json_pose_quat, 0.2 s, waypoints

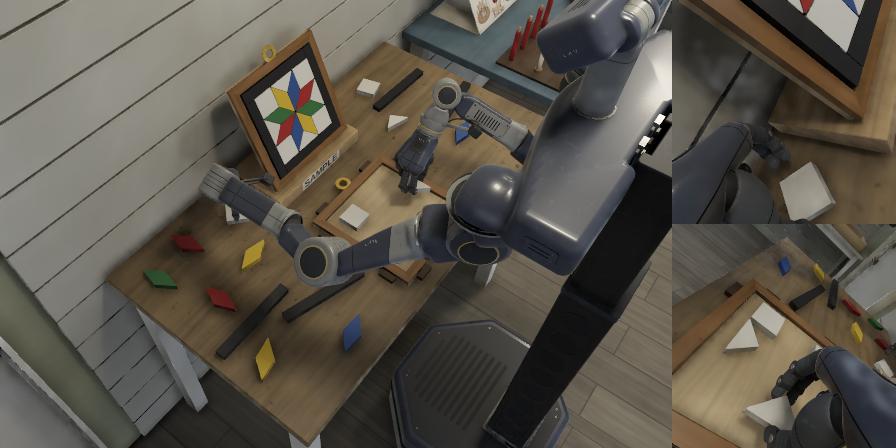R 366 -81 58, 0 0 -100, 0 100 0, 27, tips 15 24 124, 24 64 126, 6 67 125, -10 42 57, -22 41 53. L 682 236 50, 0 0 -100, -75 66 0, 64, tips 15 -7 125, 24 -86 125, 6 -86 125, -10 -41 66, -21 -39 59. Base. Camera -109 822 1243, 37 -46 -80, -78 -62 0
{"right": {"position": [0.366, -0.081, 0.058], "rotation": [0.001, -0.002, 1.000, 0.001], "gripper": 0.027, "thumb": [0.015, 0.024, 0.124], "index": [0.024, 0.064, 0.126], "middle": [0.006, 0.067, 0.125], "ring": [-0.010, 0.042, 0.057], "little": [-0.022, 0.041, 0.053]}, "left": {"position": [0.682, 0.236, 0.050], "rotation": [0.002, -0.412, 0.911, -0.001], "gripper": 0.064, "thumb": [0.015, -0.007, 0.125], "index": [0.024, -0.086, 0.125], "middle": [0.006, -0.086, 0.125], "ring": [-0.010, -0.041, 0.066], "little": [-0.021, -0.039, 0.059]}, "base": [0.000, 0.000, 0.000]}

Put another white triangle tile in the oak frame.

{"right": {"gripper": 0.012, "thumb": [0.016, 0.032, 0.122], "index": [0.024, 0.060, 0.124], "middle": [0.006, 0.064, 0.124], "ring": [-0.011, 0.042, 0.057], "little": [-0.021, 0.041, 0.053]}, "left": {"gripper": 0.063, "thumb": [0.016, -0.007, 0.125], "middle": [0.006, -0.085, 0.125], "ring": [-0.010, -0.041, 0.065]}}
